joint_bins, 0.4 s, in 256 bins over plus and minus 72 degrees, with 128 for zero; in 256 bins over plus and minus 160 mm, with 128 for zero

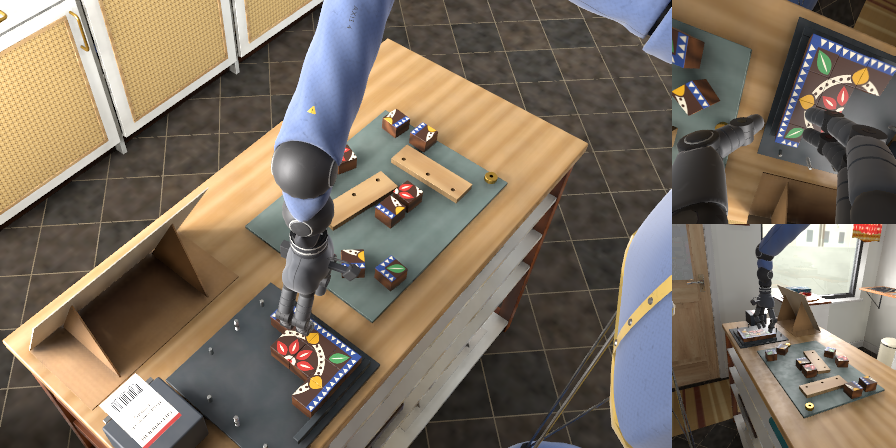R joints 101 17 -125 112 -57 -2 99, 638 -17 92, 1 0 -100, 13 99 0, 53, tips 0 -38 176, 15 37 178, -15 37 178. Torso joints 840. Base. Camera 396 609 1189, 18 -58 -79, -95 -31 1

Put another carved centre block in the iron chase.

134 144 117 141 135 122 83 88 128 128 128 128 128 128 128 128 128 127 128 128 128
